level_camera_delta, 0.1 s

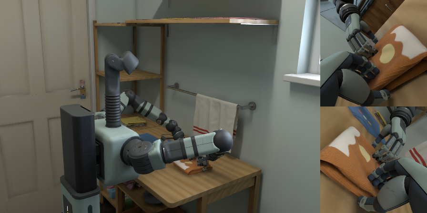R 223 703 1475, -7 97 22, -32 -23 92, 32, tips 12 17 104, 18 62 105, 3 62 106, -11 62 102. L 159 698 1577, 16 97 -17, -69 23 69, 33, tips 12 -17 104, 18 -62 105, 3 -62 105, -11 -62 102. Base. Camera 726, 0 25 97, 100 -1 0

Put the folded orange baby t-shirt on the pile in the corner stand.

R500507499500500500499t500500500i500500500m500500500r500499500 L500506500500500500501t500500500i500500500m500500500r500501500 B500500500
